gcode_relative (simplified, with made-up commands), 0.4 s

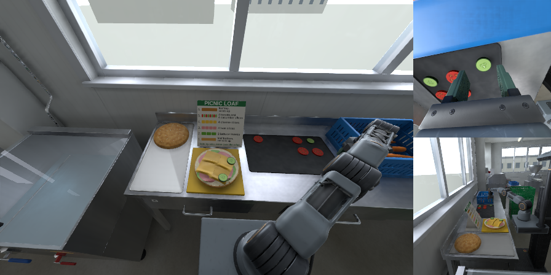R 452 -503 84, 0 -1 -100, -100 2 0, 55. Base. Camera 20 170 648, 70 3 -72, 4 -100 0

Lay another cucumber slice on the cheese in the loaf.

G91 G1 X-0.5 Y15.8 Z-50.4
